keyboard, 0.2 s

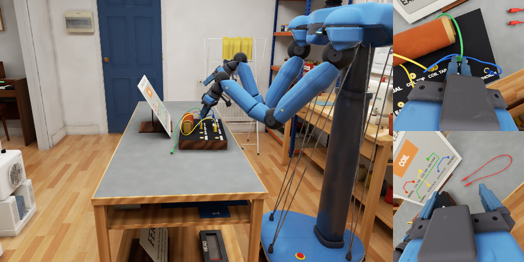R 80 265 1691, -72 66 21, 50 29 82, 94. L 36 394 1481, -40 88 24, 51 0 86, 11. Base. Camera 493, 0 31 95, 100 -1 0

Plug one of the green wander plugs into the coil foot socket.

L> f4 s2 x11
